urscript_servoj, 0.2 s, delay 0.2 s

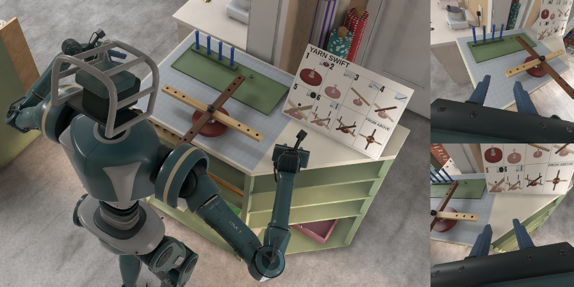R joints -45 67 46 128 -108 49 5, 422 -393 219, 74 20 -64, 27 -96 1, 42. L joints -6 51 21 120 -97 68 -26, 449 326 224, 64 -52 -56, -64 -77 -1, 46. Torso joints 474. Base. Camera -547 -672 1598, 50 30 -81, 52 -85 1
servoj([-0.7783, 1.1610, 0.7977, 2.2283, -1.8918, 0.8554, 0.0908]) # right
rq_move(158) # right
servoj([-0.0993, 0.8849, 0.3747, 2.0928, -1.6961, 1.1849, -0.4573]) # left
rq_move(147) # left
set_torso([0.474])
set_base([0.000, 0.000, 0.0000])

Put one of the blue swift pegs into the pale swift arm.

servoj([-0.7784, 1.1613, 0.7974, 2.2272, -1.8916, 0.8555, 0.0904]) # right
servoj([-0.1004, 0.8840, 0.3758, 2.0951, -1.6973, 1.1842, -0.4563]) # left
set_base([0.031, 0.042, -0.1842])
